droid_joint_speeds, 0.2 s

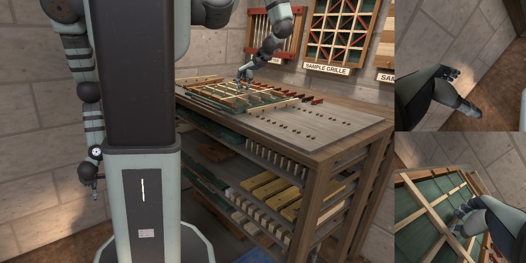R joints 135 37 -59 127 -59 -8 -98, 284 -389 908, -1 1 -100, 78 62 0, 20, tips 13 23 104, 20 55 105, 6 55 105, -8 34 55. L joints 24 1 9 54 34 66 43, 155 257 491, 7 3 -100, -90 -42 -8, 81, tips 13 10 103, 18 -89 104, 3 -89 105, -11 -90 102. Torso joints 768. Base. Camera -739 -89 1150, 91 -9 -40, -9 -100 3

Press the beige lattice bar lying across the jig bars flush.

[0.06, 0.08, -0.01, -0.13, 0.02, 0.15, 0.36, 0.75, 0.000, 0.000, 0.000, 0.000, 0.000, 0.000, 0.000, 0.000, 0.000, 0.000, 0.000, 0.000, 0.00, 0.00, 0.00, 0.00, 0.00, 0.00, 0.00, 0.00, 0.000, 0.000, 0.000, 0.000, 0.000, 0.000, 0.000, 0.000, 0.000, 0.000, 0.000, 0.000, 0.000, 0.000, 0.000, 0.00]
